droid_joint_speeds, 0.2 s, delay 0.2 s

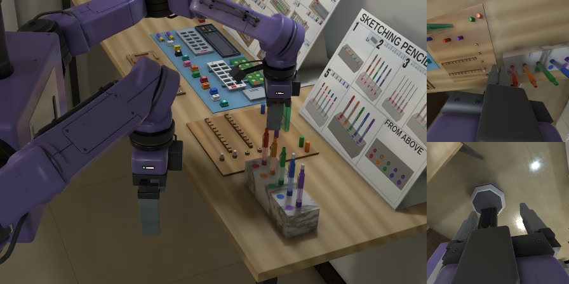R joints 155 59 55 130 -17 -110 96, 341 -202 246, 0 0 -100, 0 -100 0, 94. L joints 105 43 78 88 -44 -112 82, 556 226 133, -1 6 -100, 4 -100 -6, 5. Torso joints 650. Base. Camera 442 -1065 953, -1 83 -56, 100 2 2

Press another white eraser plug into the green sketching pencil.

[0.00, 0.00, 0.00, 0.00, -0.01, 0.01, 0.00, 0.00, 0.02, -0.49, 0.11, -0.35, 0.14, -0.02, 0.18, 0.93, 0.002, 0.000, 0.000, 0.00]
